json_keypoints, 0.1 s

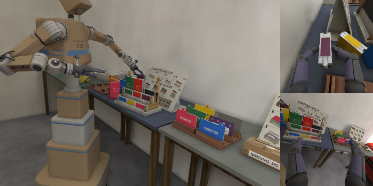R 306 -305 287, 81 55 -20, 58 -74 35, 126, tips 0 -74 146, 0 74 147. L 471 450 142, 68 -46 -57, -56 -83 0, 24, tips 0 19 145, 0 -21 146. Base. Camera 668 -1398 506, -10 96 -28, 99 12 5
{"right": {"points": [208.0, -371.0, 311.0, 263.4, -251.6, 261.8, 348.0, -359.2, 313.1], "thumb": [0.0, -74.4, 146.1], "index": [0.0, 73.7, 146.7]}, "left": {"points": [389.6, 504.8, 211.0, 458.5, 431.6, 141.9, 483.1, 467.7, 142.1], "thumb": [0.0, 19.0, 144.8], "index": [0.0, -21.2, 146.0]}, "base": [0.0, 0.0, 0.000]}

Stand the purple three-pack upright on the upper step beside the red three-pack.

{"right": {"points": [208.0, -371.1, 311.0, 263.4, -251.6, 262.0, 348.0, -359.3, 313.0], "index": [0.0, 73.6, 146.8]}, "left": {"points": [389.3, 504.7, 211.3, 462.3, 437.5, 142.3, 478.7, 461.4, 142.4], "thumb": [0.0, -12.6, 127.0], "index": [0.0, 25.8, 115.9]}, "base": [0.0, 0.1, 0.000]}
